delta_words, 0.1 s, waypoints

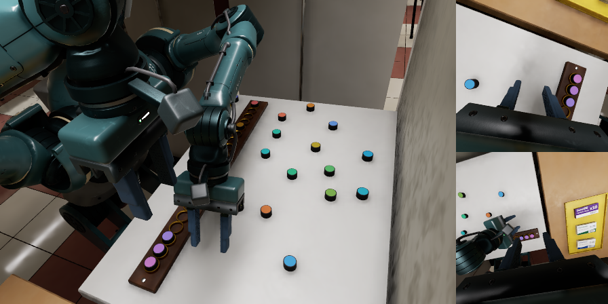R -117 252 249, 0 100 0, -40 0 -92, 44. L -91 468 327, -12 92 -36, -96 -1 30, 44. Base. Camera 532, -8 63 77, 99 12 0

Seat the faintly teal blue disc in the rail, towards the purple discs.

R up 1 tipaway 0 L right 93 down 2 near 15 tipaway 0 B500500500
